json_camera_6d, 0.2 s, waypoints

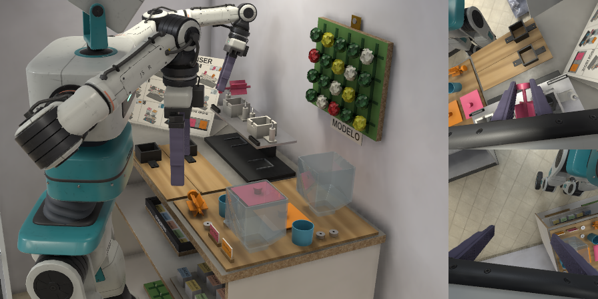R -85 27 1243, -2 91 40, 2 -40 92, 128. L -12 -210 2127, -33 93 16, -14 -22 97, 30. Base. Camera 908, 2 -92 -40
{"right": {"position": [-0.085, 0.027, 1.243], "rotation": [-1.000, -0.027, 0.015, 0.024, -0.403, 0.915], "gripper": 0.128}, "left": {"position": [-0.012, -0.210, 2.127], "rotation": [-0.934, -0.295, -0.204, -0.143, -0.215, 0.966], "gripper": 0.030}, "base": [0.000, 0.000, 0.000]}

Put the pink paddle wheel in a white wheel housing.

{"right": {"position": [-0.085, 0.027, 1.243], "rotation": [-1.000, -0.027, 0.015, 0.024, -0.403, 0.915], "gripper": 0.128}, "left": {"position": [-0.013, -0.208, 2.145], "rotation": [-0.906, -0.259, -0.335, -0.289, -0.202, 0.936], "gripper": 0.000}, "base": [0.000, 0.000, 0.000]}
